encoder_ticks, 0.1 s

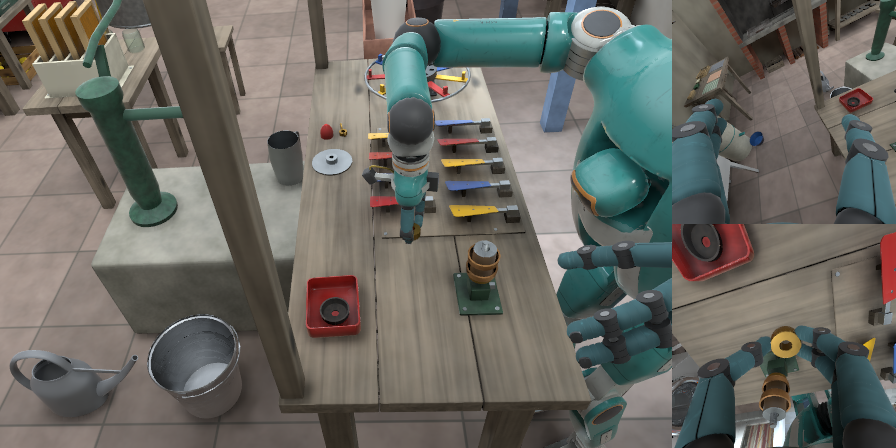R joints 93 51 -65 104 91 -94 -168, 458 -105 958, -1 1 -100, -50 -87 -1, 24, tips 0 -21 145, 12 20 147, -12 20 147. L joints 40 86 26 125 -94 75 -87, 462 300 1268, 84 -33 -42, -50 -77 -39, 126, tips 0 75 145, 12 -74 147, -12 -74 147. Torso joints 458. Camera 715 518 1657, -13 -69 -71, -96 27 -9
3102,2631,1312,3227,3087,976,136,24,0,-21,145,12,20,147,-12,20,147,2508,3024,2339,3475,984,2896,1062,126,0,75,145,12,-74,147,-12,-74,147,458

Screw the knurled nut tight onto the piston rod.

3148,2624,1344,3241,3138,930,127,9,0,0,136,12,3,141,-12,3,140,2507,3024,2340,3475,984,2896,1062,126,0,75,145,12,-74,147,-12,-74,147,458
